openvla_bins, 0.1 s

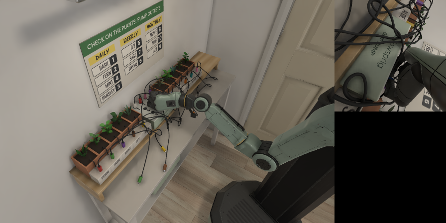R -67 -79 1071, -52 -44 73, -85 37 -37, 0, tips 21 42 129, 27 67 132, 8 53 79, -13 50 71. Base. Camera 884, 0 -70 -72

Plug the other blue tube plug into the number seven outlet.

128 127 128 128 128 128 11 128 127 129 128 129 128 128 128 131 128 127 129 128 128 128
